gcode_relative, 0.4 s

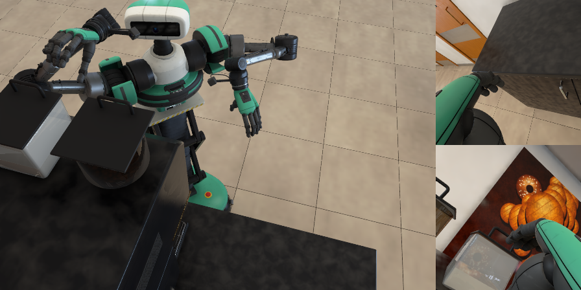R 283 -346 712, 64 -65 -41, 29 -29 91, 83, tips 15 -6 124, 20 93 127, 4 93 126, -12 97 122, -28 99 105. L 352 141 292, -2 -4 -100, -100 5 1, 96, tips 15 23 118, 21 -116 118, 4 -117 119, -13 -117 115, -28 -113 96. Camera 1039 -364 1314, -50 30 -81, 50 87 1

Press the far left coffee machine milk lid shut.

T1 G91 G1 X-29.6 Y29.4 Z-8.1 A-5.7 B-5.5 C0.7 S89.8
T1 M100 (index) 0.4 2.1 -0.8
T1 M100 (middle) 0.0 2.8 -0.9
T2 G91 G1 X0.4 Y-0.4 Z0.0
